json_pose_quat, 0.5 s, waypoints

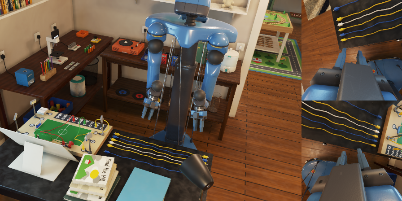R 475 -140 151, 46 -14 -88, 38 -86 33, 35. L 477 213 151, 44 18 -88, -35 -87 -35, 35. Base. Camera 1988 239 1306, -81 -19 -55, -28 96 8
{"right": {"position": [0.475, -0.140, 0.151], "rotation": [0.125, 0.941, 0.230, 0.215], "gripper": 0.035}, "left": {"position": [0.477, 0.213, 0.151], "rotation": [0.139, -0.945, 0.217, -0.200], "gripper": 0.035}, "base": [0.000, 0.000, 0.000]}

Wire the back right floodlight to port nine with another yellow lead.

{"right": {"position": [0.505, -0.204, 0.131], "rotation": [0.263, 0.871, 0.407, 0.082]}, "left": {"position": [0.509, 0.243, 0.131], "rotation": [0.262, -0.882, 0.385, -0.064]}, "base": [0.000, 0.001, 0.000]}
